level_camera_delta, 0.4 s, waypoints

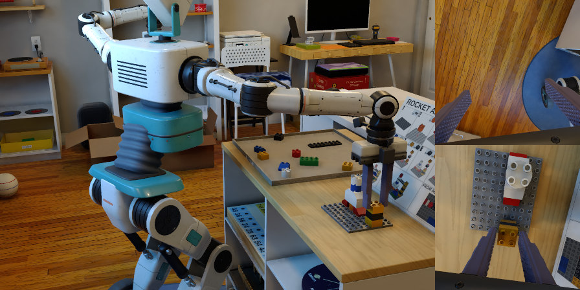R 393 571 1216, 0 100 0, 97 0 26, 39. L -281 401 2291, 0 100 0, 67 0 -74, 128. Base. Camera 640, -1 32 95, 100 3 0

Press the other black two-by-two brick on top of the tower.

R495442520500490500500 L500500500 B500500500
